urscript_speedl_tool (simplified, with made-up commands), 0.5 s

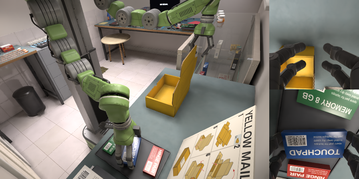R -65 509 297, 6 100 -2, 23 0 97, 107, tips 19 -61 148, 18 62 148, -18 62 148, -18 -61 148. L 311 355 737, -10 99 -12, 84 2 -55, 30, tips 18 23 147, 18 -23 147, -18 -23 147, -18 23 146. Base. Camera 544, -6 61 79, 100 10 0

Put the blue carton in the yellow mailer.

right: speedl(in_tool([-0.045, 0.155, -0.132, 0.04, -0.26, 0.31]), a=5)
right: rq_move(70)
right: set_thumb([0.000, 0.000, 0.000])
right: set_index([0.000, 0.000, 0.000])
right: set_middle([0.000, 0.000, 0.000])
right: set_ring([0.000, 0.000, 0.000])
left: speedl(in_tool([0.000, -0.001, 0.000, 0.00, 0.00, 0.00]), a=5)
left: rq_move(194)
left: set_thumb([0.000, 0.000, 0.000])
left: set_index([0.000, 0.000, 0.000])
left: set_middle([0.000, 0.000, 0.000])
left: set_ring([0.000, 0.000, 0.000])
set_base([0.000, 0.000, 0.000])
